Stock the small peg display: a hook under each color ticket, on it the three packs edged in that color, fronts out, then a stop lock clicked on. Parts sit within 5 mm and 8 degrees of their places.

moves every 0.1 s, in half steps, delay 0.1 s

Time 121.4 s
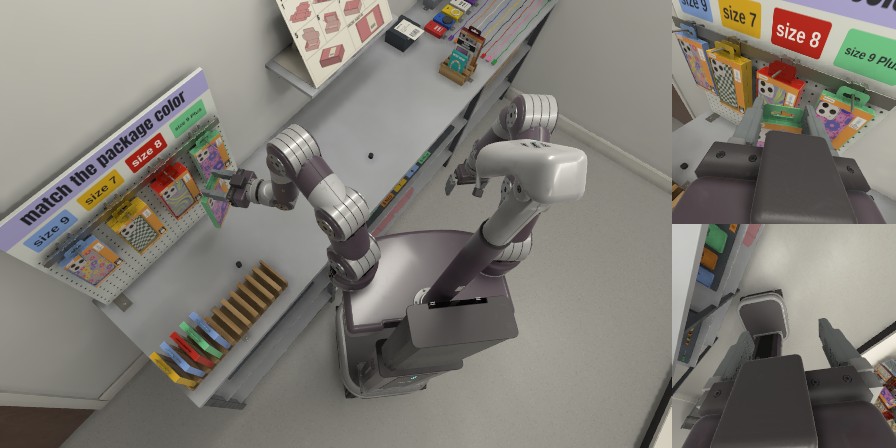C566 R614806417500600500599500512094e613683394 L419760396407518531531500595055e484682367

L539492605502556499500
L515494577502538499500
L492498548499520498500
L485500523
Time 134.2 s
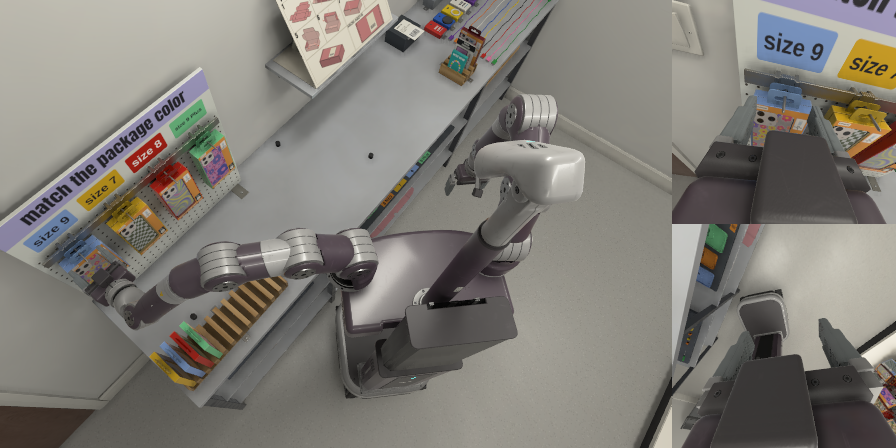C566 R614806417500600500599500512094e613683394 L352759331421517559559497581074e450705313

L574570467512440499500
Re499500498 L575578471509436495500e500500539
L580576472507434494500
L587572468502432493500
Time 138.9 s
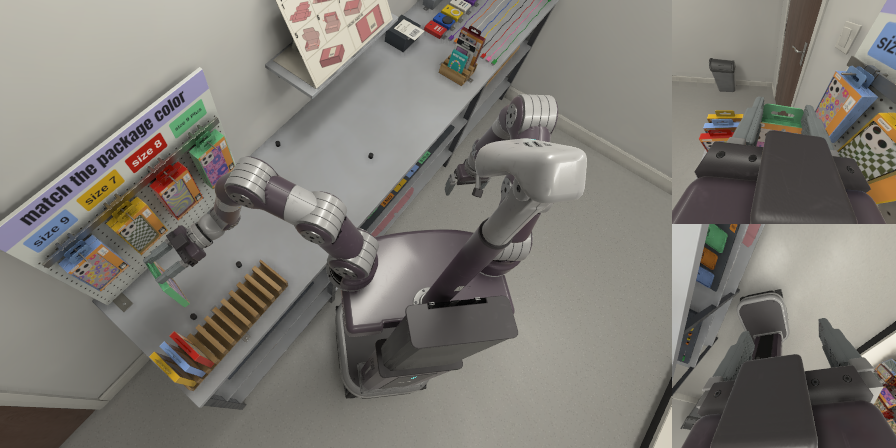C566 R614806417500600500599500512094e613683394 L391764331421518442441501581055e464691355

L551492619501556502500
L553492620500556500500
L556492622500556500500
L558490621502558499500
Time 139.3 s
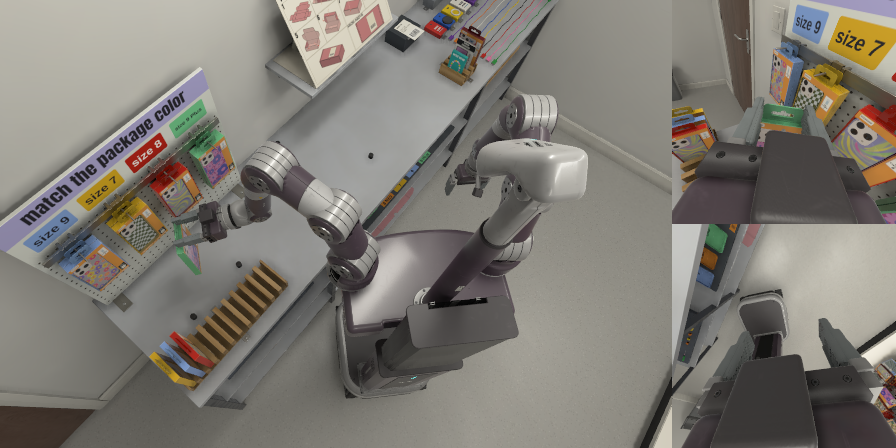C566 R614806417500600500599500512094e613683394 L402762358404518479479501598055e475685360

Re499500498 L558490621502558499500e526486514
L560492621500558500500
L562492622500558500500
L562492620502558499500
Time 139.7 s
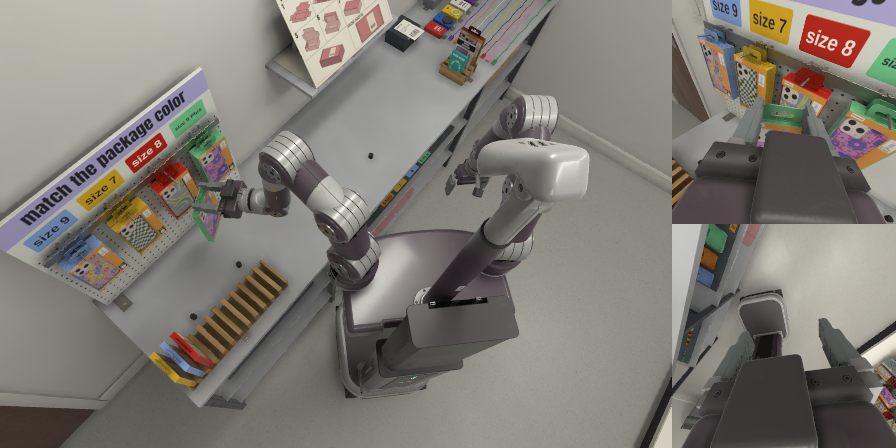C566 R614806417500600500599500512094e613683394 L414760385404518520521500598055e482682363

L559490617502554499500
L548490607500550500500
L520494580500534500500
L493498550502516499500
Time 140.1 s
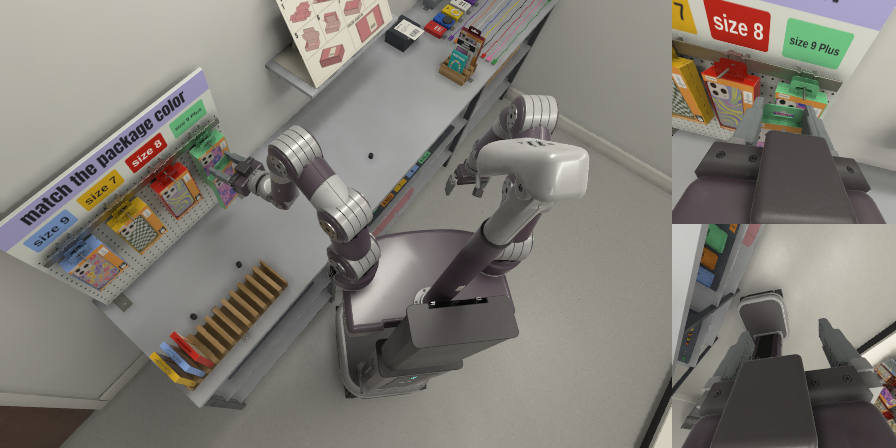C566 R614806417500600500599500512094e613683394 L425758411419518556557500583055e485681365

L486500526
L490500509499504498500
hold
hold
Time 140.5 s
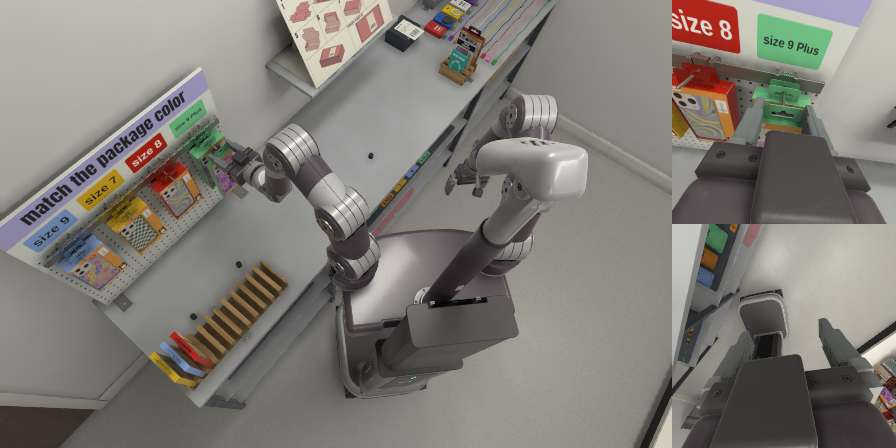C566 R614806417500600500599500512094e613683394 L423758418423519561562500578055e484682367

hold
L502500499
hold
hold
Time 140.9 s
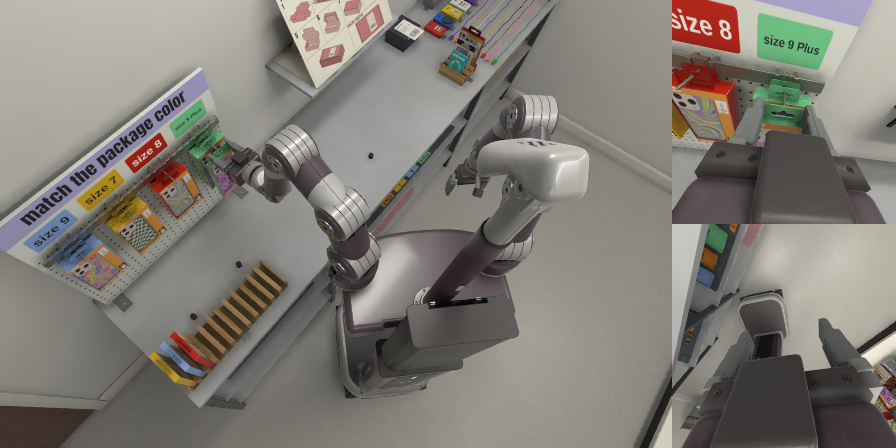C566 R614806417500600500599500512094e613683394 L423758418424519562563500578055e484682367

hold
hold
hold
L495496504501498502500
L486496510
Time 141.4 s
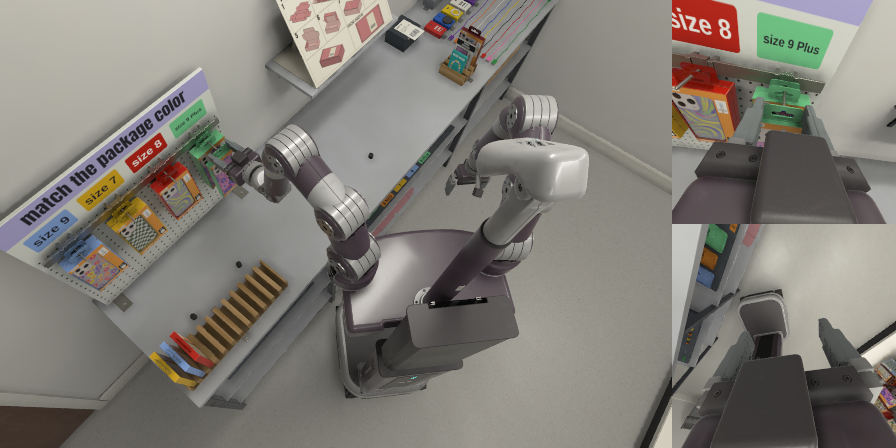C566 R614806417500600500599500512094e613683394 L422758418423519562563500578055e484682367

L479498516
L479500516502500501500
L484502511
L491502505
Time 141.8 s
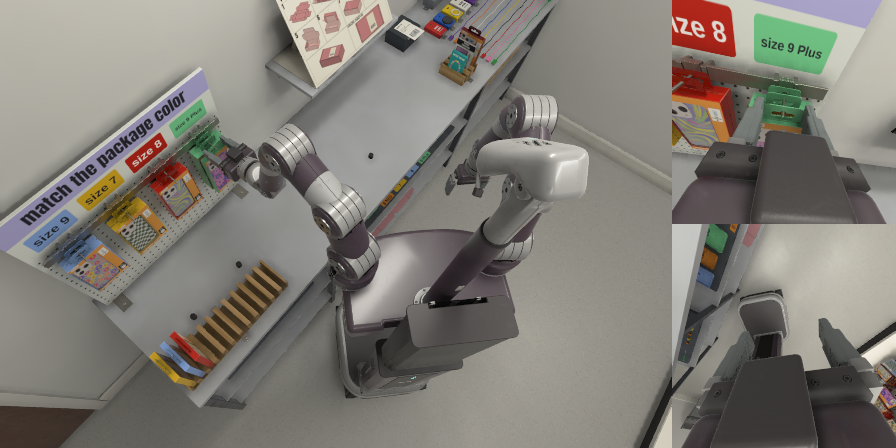C566 R614806417500600500599500512094e613683394 L418759422423517561562499578055e482684369

L496500501
hold
hold
L501498498500500500497
L501498498500500500519
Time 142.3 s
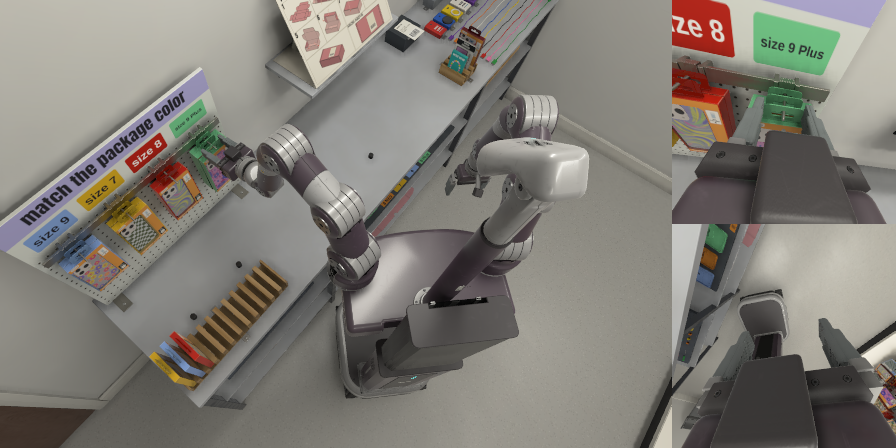C566 R614806417500600500599500512094e613683394 L417759423423517561562499578055e481685369

hold
hold
hold
L505496496
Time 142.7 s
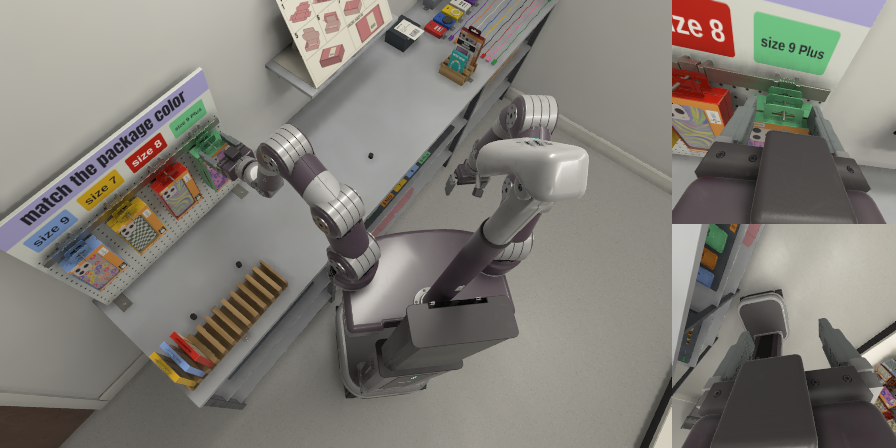C566 R614806417500600500599500512094e613683394 L417759423423517561562499578074e481685369

L521494484
L534492466500498500500
L536500434499490498500
L528512405499478498500
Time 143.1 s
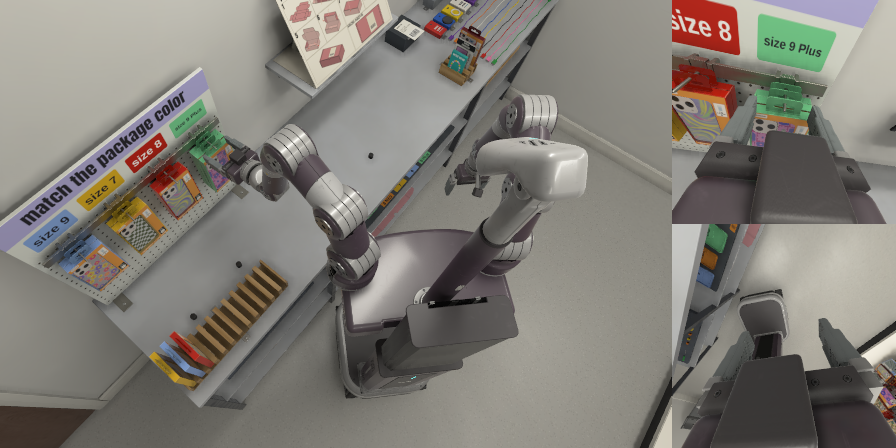C566 R614806417500600500599500512094e613683394 L422758418422518560561499579074e483683368

L501532388499466496500
L474548381497458497500
L465554377497454497500
L466554375497452497500
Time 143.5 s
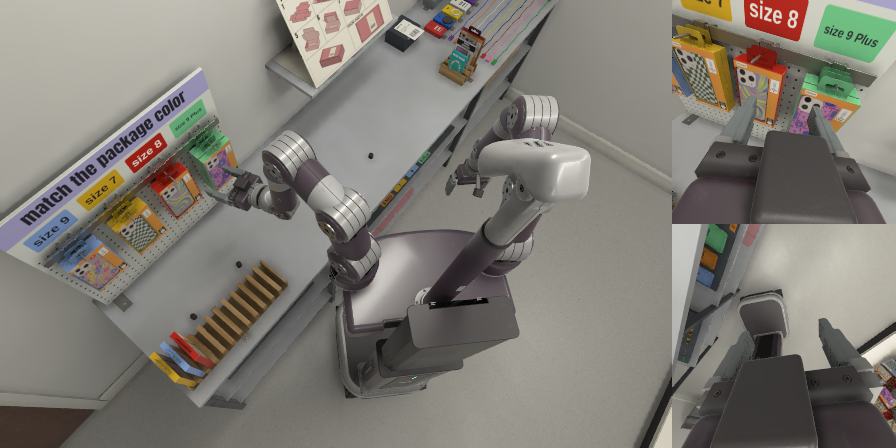C566 R614806417500600500599500512094e613683394 L421766394410521538539500592074e482685365

Re499500498 L467552372497450497500e454544506
L471552371498450499500
L476552372498450499500
L479552371498450499500
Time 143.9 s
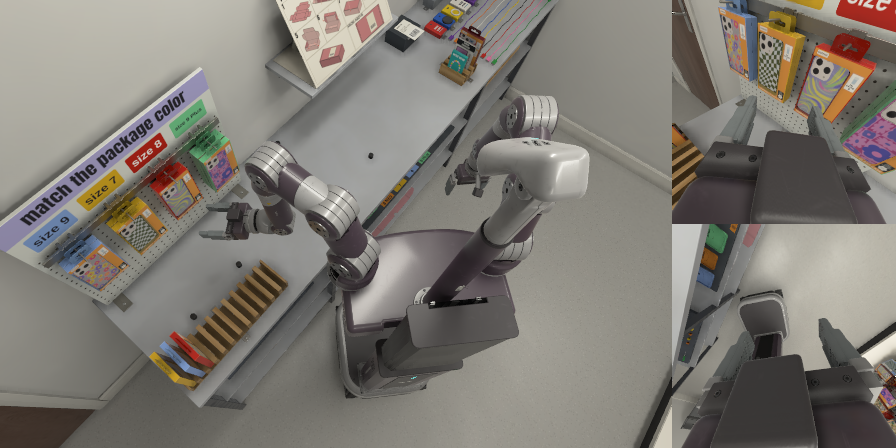C566 R614806417500600500599500512094e613683394 L414778367403523504505501600074e472694365

L483552370498448501500
L485552369498448501500
L488550371499450502500
L492550370499450502500
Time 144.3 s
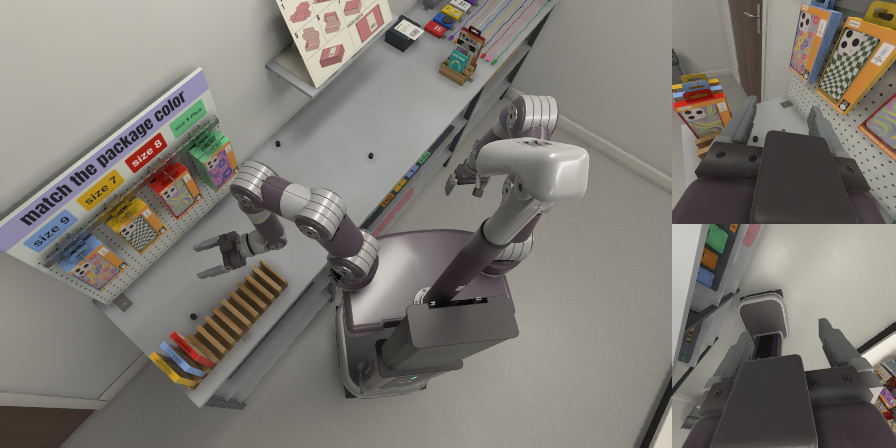C566 R614806417500600500599500512094e613683394 L410789339408522468468502595074e462706360

L496550371499448502500
L498548370499450502500
L497548374499452504500
L497546383499456504500
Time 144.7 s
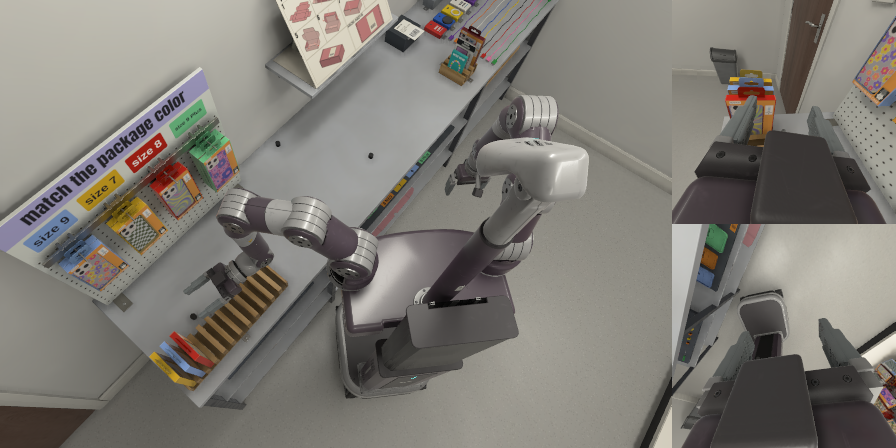C566 R614806417500600500599500512094e613683394 L409800312425520437436502577074e453718350

L494538410501468502500
L490530441501482502500
L491518465
L493508483
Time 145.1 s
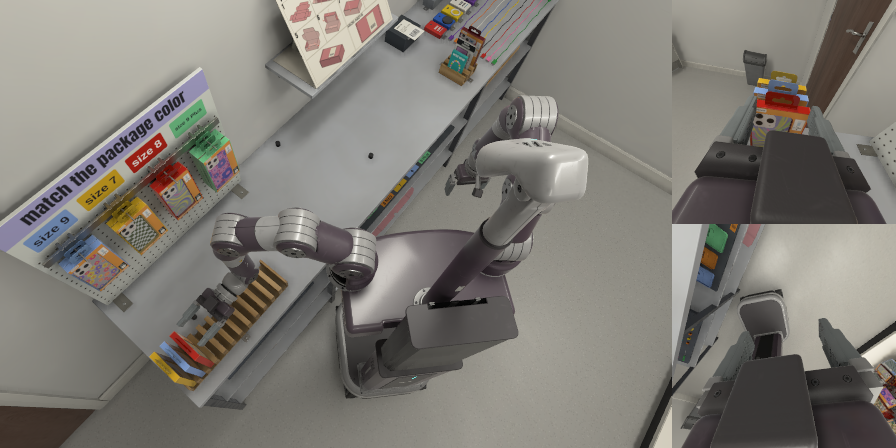C566 R614806417500600500599500512094e613683394 L406808295438518423422501563074e448728340

hold
L501500498
hold
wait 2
L492498486504500499500
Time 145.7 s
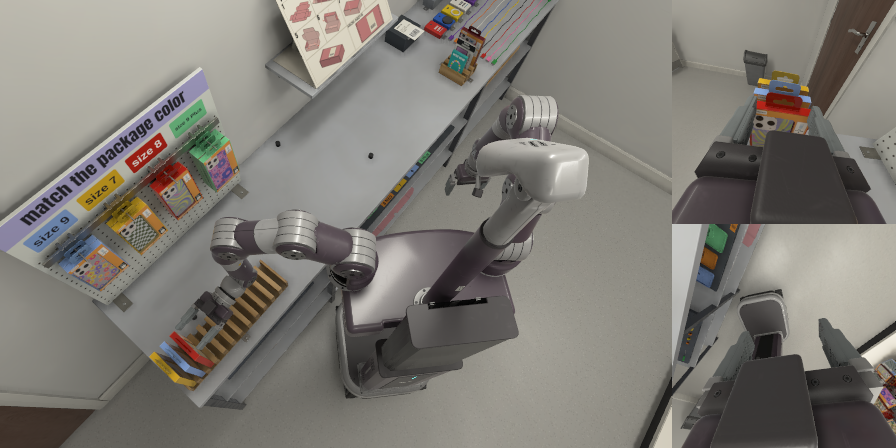C566 R614806417500600500599500512094e613683394 L406809293438518423422501563074e447730338

L482498474
L484498473504500499500
L489498482
L494496491
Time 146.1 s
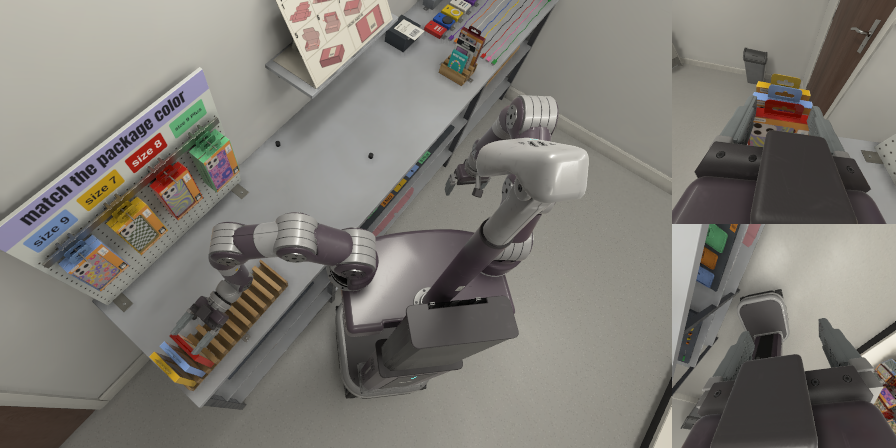C566 R614806417500600500599500512094e613683394 L403809289439520424422500563074e447729334

hold
hold
L504498499500500500479
hold
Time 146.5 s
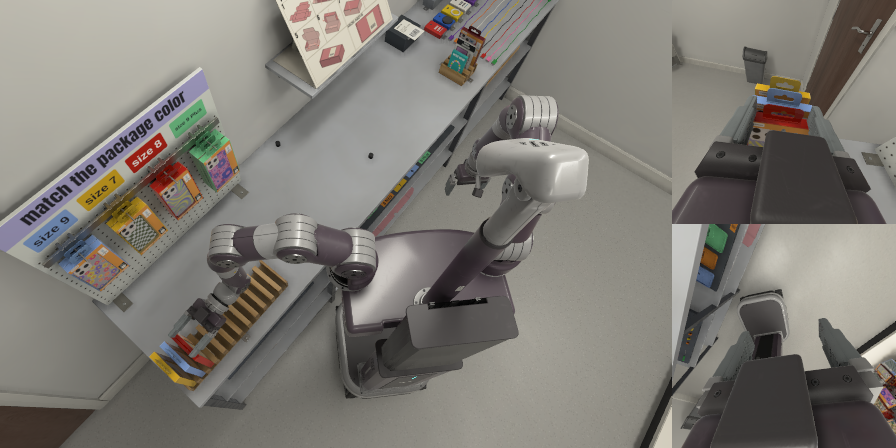C566 R614806417500600500599500512094e613683394 L402809288439520424422500563074e447728333

hold
L502498499
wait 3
L502476499500500500497
L501450502
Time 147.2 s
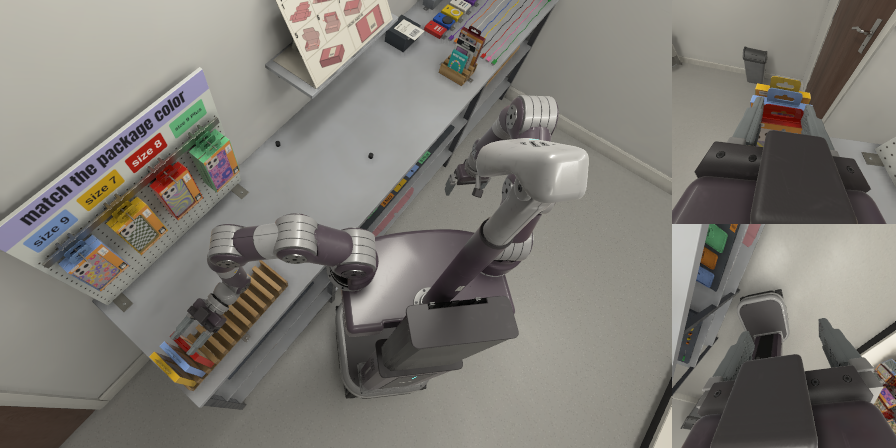C566 R614806417500600500599500512094e613683394 L402809288439521424422500563055e447728333

L492422508
L479404516
L461400531
L446404544
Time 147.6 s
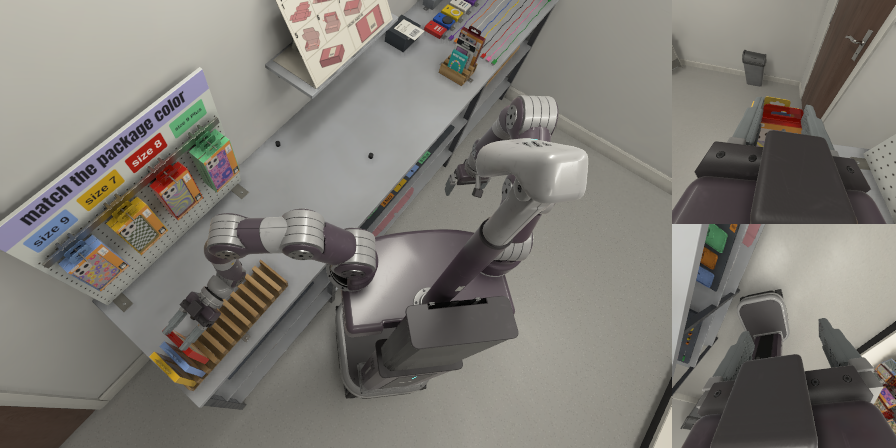C566 R614806417500600500599500512094e613683394 L399794290438521424422500563055e450714335

L436408553
L436410561500502500500
L451420580500518500500
L473432599501538502500
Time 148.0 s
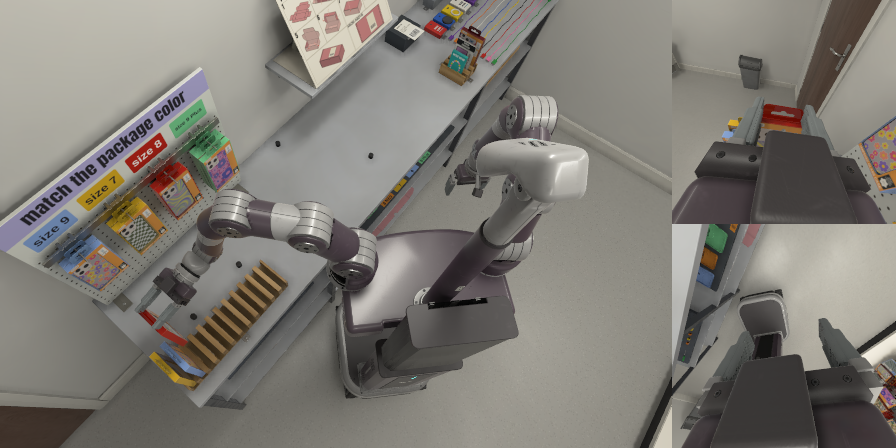C566 R613806417500600500599500512094e613683394 L386774301438521424422501563055e454700342

L502454613499556504500
L526474619499568502500
L537484622501574502500
L540488624501574502500
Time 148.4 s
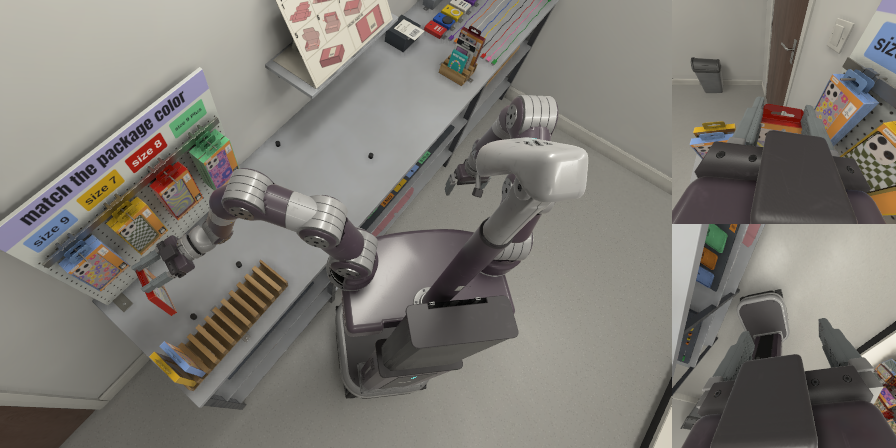C566 R614806417500600500599500512094e613683394 L384764326414520452452500587055e464690347

L542490625500574500500
L545490627500576500500
L549488628501576502500
L553488627501576502500
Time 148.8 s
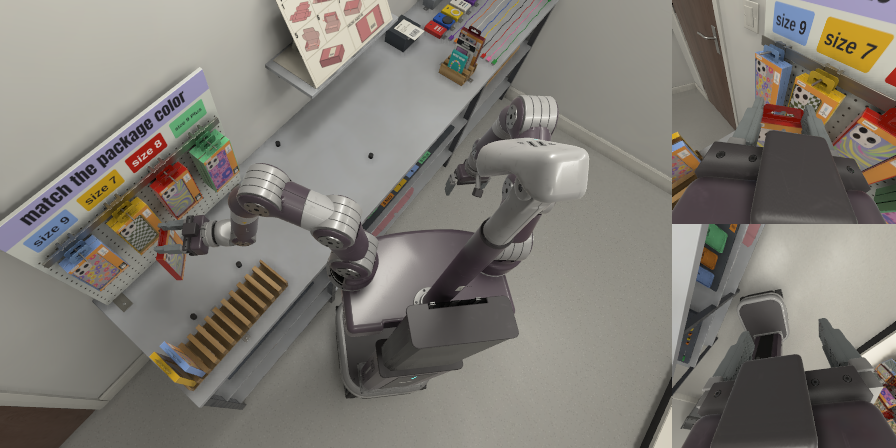C566 R614806417500600500599500512094e613683394 L392761353402519504504500600055e471684345

L552488623500574500500
L544490615500568500500
L520494588502546499500
L495498557502524499500
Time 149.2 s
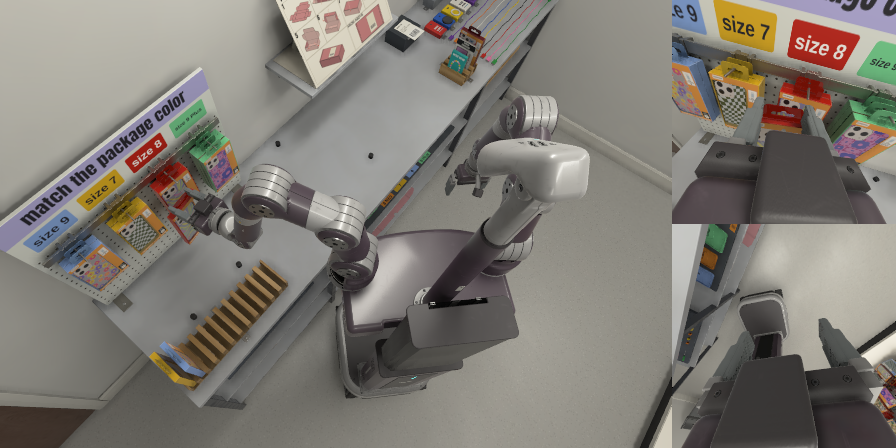C566 R614806417500600500599500512094e613683394 L402758380417518553554500584055e473682344

L488500530
L493500512499504498500
L499498502
hold
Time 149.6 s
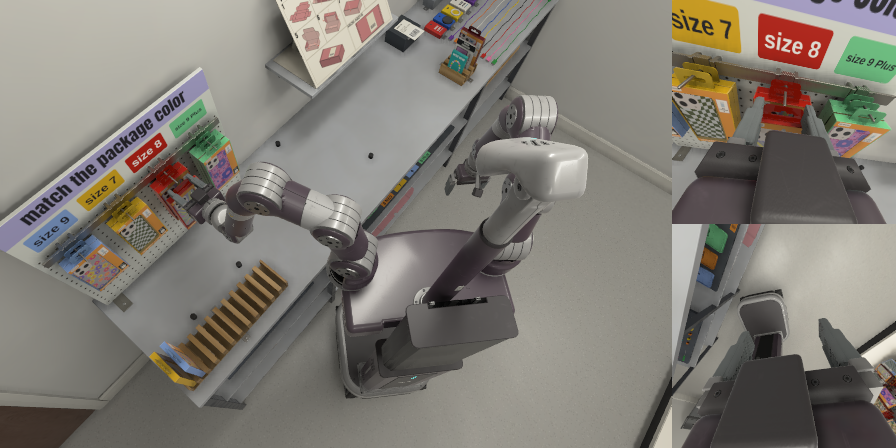C566 R613806417500600500599500512094e613683394 L399758389423519561562499578055e471684346

hold
hold
hold
L493500506
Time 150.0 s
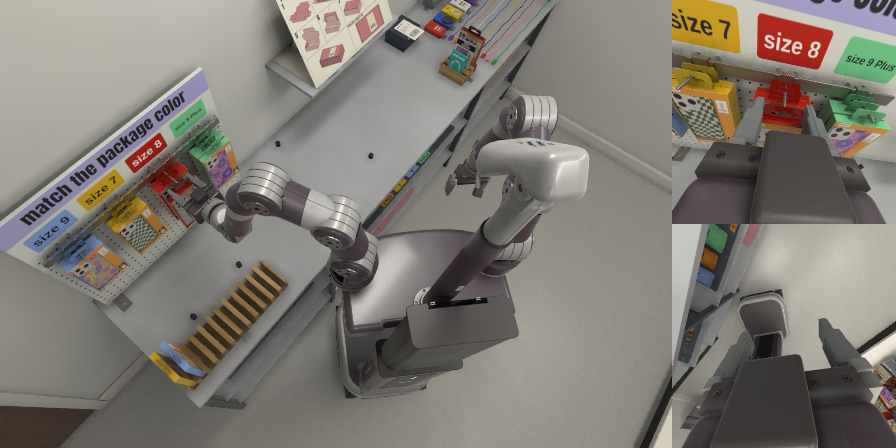C566 R614806417500600500599500512094e613683394 L399758389423519561562499578055e471684346

L487500512502500499500
L481500515
L479498516
L485502512
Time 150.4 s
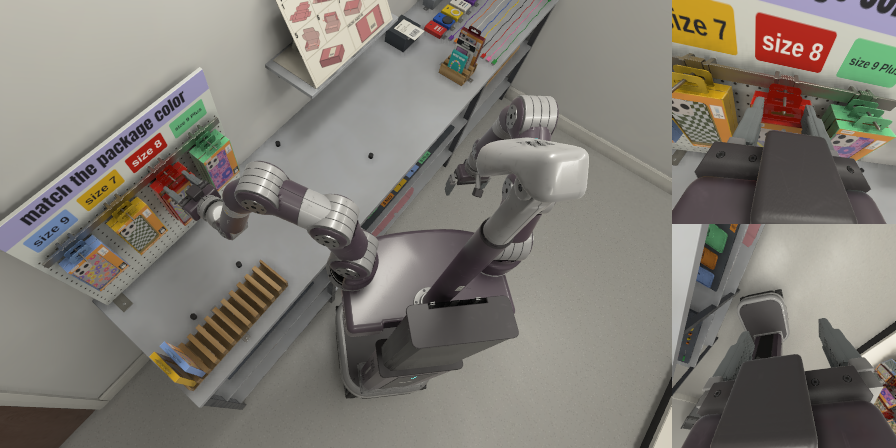C566 R614806417500600500599500512094e613683394 L396759392423519562562498578055e470685347

L492502508
L499500502
hold
hold
L501498498500498500519
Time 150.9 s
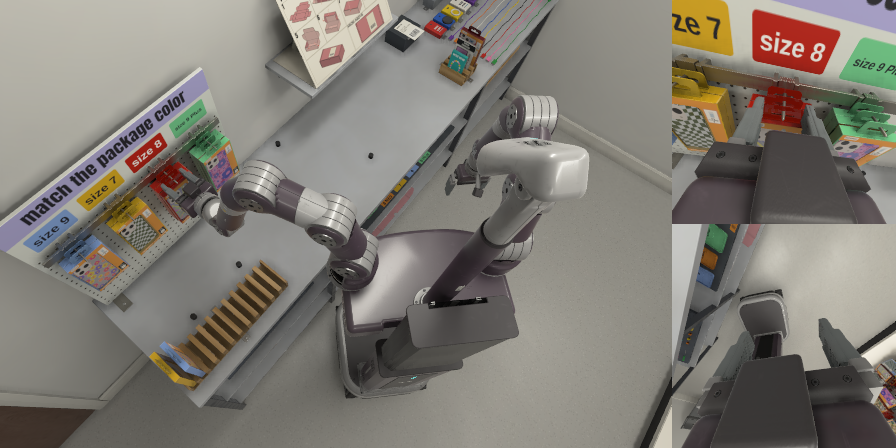C566 R614806417500600500599500512094e613683394 L394759394424519562563498578055e468686349

hold
L501498498
hold
L510494491
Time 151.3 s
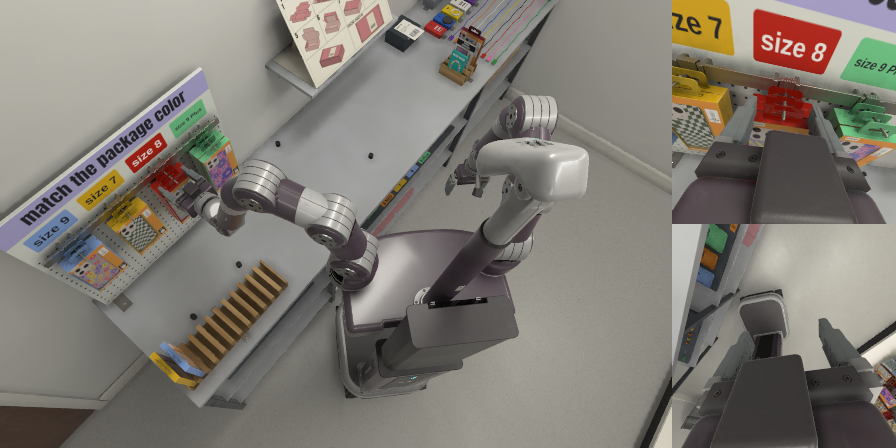C566 R614806417500600500599500512094e613683394 L393760394423519561562498579074e468686349

L525490479
L537494455500496500500
L544504426501486498500
L530522403501470498500
